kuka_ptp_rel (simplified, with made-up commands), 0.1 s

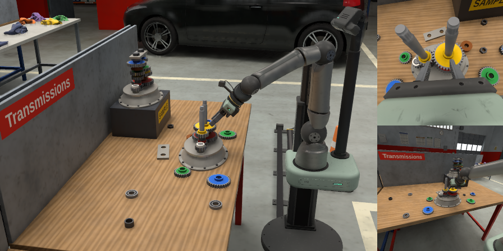R joints 92 -5 35 116 -35 38 59, 238 -443 165, -4 -67 -74, -100 6 0, 48. Torso joints 317. Camera 1920 -252 863, -91 -16 -39, -17 99 -2

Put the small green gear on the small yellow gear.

PTP_REL {A1 -2.30, A2 3.17, A3 2.22, A4 -2.28, A5 -4.75, A6 4.10, A7 6.83}
